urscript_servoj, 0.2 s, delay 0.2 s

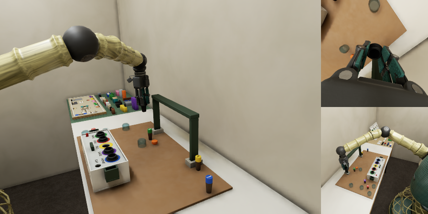R joints 109 11 60 67 -63 -75 -66, 911 32 202, 3 -1 -100, 91 41 2, 34. Torso joints 654. Base. Camera 435 -1068 538, 45 84 -30, 87 -48 -5
servoj([1.9094, 0.1879, 1.0557, 1.1662, -1.1043, -1.3116, -1.1545])
rq_move(178)
set_torso([0.654])
set_base([0.000, 0.000, 0.0000])

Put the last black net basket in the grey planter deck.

servoj([2.0158, 0.3360, 1.0157, 1.5184, -1.1273, -1.2324, -0.9404])
rq_move(181)
